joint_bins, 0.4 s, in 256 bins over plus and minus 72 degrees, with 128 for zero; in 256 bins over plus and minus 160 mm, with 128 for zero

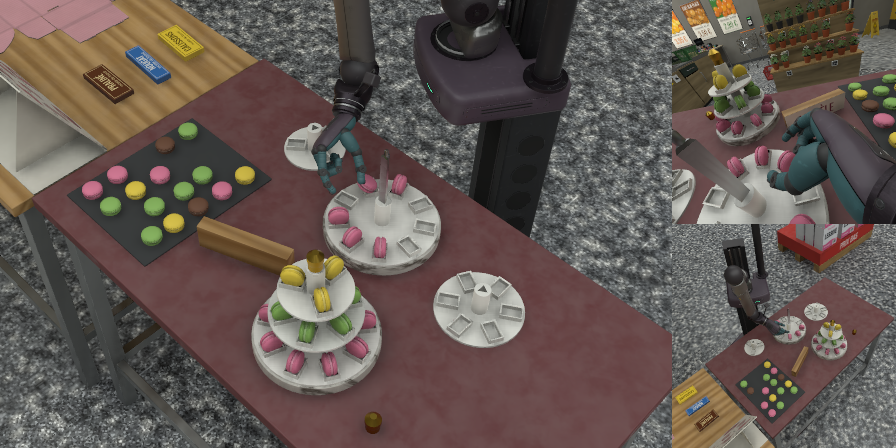R joints 3 49 12 136 -49 -57 51, 365 234 120, -17 76 -63, 96 26 5, 31, tips 15 15 124, 15 79 126, 7 43 74, -10 40 64, -21 39 59. Torso joints 752. Base. Camera 665 1454 1439, -15 -64 -75, -98 22 1

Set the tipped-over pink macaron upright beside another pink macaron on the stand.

130 123 122 121 89 129 135 84 128 128 128 128 128 128 128 128 128 128 129 129 128 128 128 128 128 128 128
